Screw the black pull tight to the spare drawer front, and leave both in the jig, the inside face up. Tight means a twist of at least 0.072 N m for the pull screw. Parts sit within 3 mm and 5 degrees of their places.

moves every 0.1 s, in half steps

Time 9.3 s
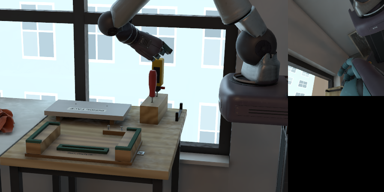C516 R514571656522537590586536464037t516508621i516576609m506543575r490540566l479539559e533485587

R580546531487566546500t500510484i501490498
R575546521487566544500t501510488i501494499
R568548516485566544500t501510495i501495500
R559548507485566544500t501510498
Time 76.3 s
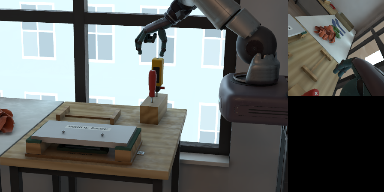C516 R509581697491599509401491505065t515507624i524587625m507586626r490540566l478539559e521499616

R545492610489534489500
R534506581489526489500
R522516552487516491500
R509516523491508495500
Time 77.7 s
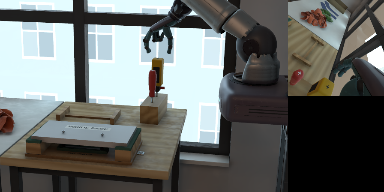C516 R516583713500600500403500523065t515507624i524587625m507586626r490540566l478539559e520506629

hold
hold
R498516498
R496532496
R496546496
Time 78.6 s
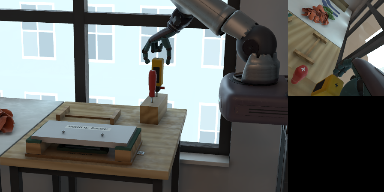C516 R515594712500600500403500523065t515507624i524587625m507586626r490540566l478539559e518511631

hold
R502502500
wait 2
Rt500506500i500495500m500495500
hold
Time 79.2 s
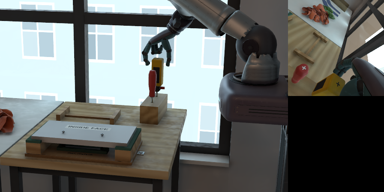C516 R515595713500600500403500523063t515508624i524586625m507586626r490540566l478539559e518512632

Rt500506500i500495500m500495500
Rt500505500i500495500m500494500
Rt500504500i500495500m500494500
Rt500504500i500495500m500494500
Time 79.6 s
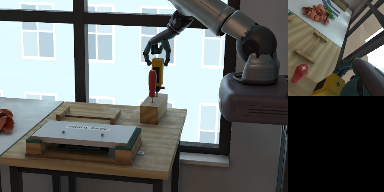C516 R515595713500600500403500523049t515515624i524579625m507578626r490540566l478539559e518512632

Rt500504500i500495500m500494500
Rt500504500i500495500m500494500
Rt500504500i500495500m500494500
Rt500499500i500495500m500500499
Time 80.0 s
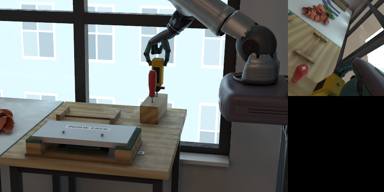C516 R515595713500600500403500523040t515518624i524573625m507572626r490540566l478539559e518512632

Rt499500500i500499500m500498499
Rt500514498i499495499m499492498r500500499l501500499
Rt502528493i498489497m499486496r500500497l501500497
Rt504537488i498483495m499482493
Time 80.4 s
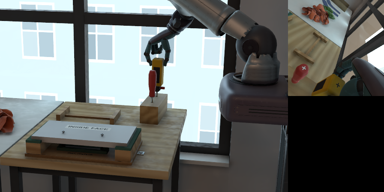C516 R515595713500600500403500523037t515519624i524571625m506571626r490540565l479539558e518512632

R502484498r500500497l501500497
R502460498t503536488i498482495m499481492r500500497l501500498
R502434498l500500498
R502418498m500481493r500500497l500500498
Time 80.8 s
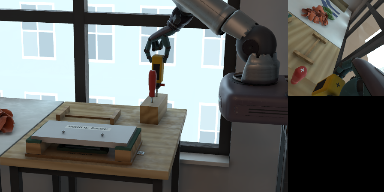C516 R515590713500600500403500523036t515520624i523571625m505571625r490540561l479539555e519509630

R502408498
R502402498r500501497l500501498
R485410494e509474475
R454428485
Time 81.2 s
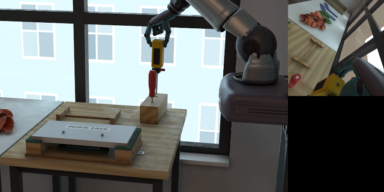C516 R514574713500600500403500523036t515520624i523571625m507571626r490540558l479540553e522503627

R417456475r500501499l500501499
R392476468
R386490455
R394496436r499501499l500501499
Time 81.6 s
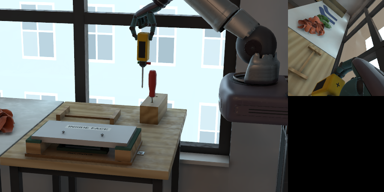C516 R498569708501600500403501523036t515520624i524571625m507571626r490541557l478541552e518503619

R409496414
R425496394
R434496385e493488392
R438498378
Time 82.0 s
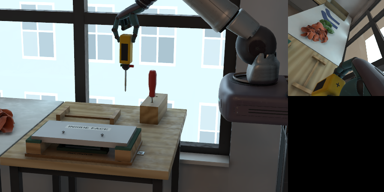C516 R483569692500600500403500523036t515520624i524571625m507571626r490542556l478542551e516501602

R438498378
R440498378498498500500
R442498380
R440498380
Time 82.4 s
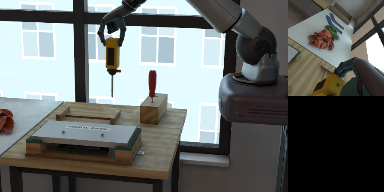C516 R472569671500600500403500523036t515520624i524571625m507571626r490542556l478542551e518499584

R440498380
R438498380e519514405
R440500380
R440500380
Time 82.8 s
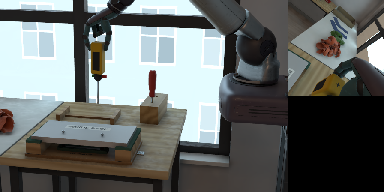C516 R461570650500600500403500523036t515520624i524571625m507571626r490542556l478542551e521501567

R440498380
R440498380
R438498380
R438498382
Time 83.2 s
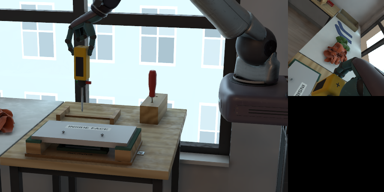C516 R450570629500600500403500523036t515520624i524571625m507571626r490542556l478542551e526504554

R443498390
R450498403
R463502426
R479508454
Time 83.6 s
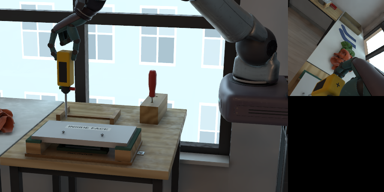C516 R440570611500600500403500523036t515520624i524571625m507571626r490542556l478542551e528509545

R491510479
hold
R502502500
hold
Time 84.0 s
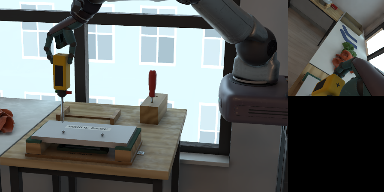C516 R439572608500600500403500523036t515520624i524571625m507571626r490542556l478542551e529511544

hold
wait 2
R502496504
R505496505
R505496505500500498500i499483495m498480492r500501499
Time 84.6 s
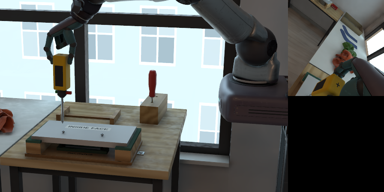C516 R439572608500600500403500523036t515520624i524571625m507571626r490542556l478542551e528511544

hold
R502496504
hold
hold
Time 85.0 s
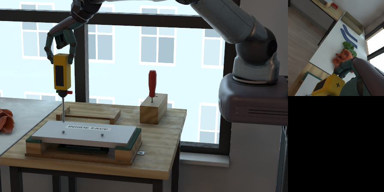C516 R439572608501600500403501523036t515520624i524571625m505570625r490543556l478542551e528511544

R502508502
R500516500
R500522500
R498520500
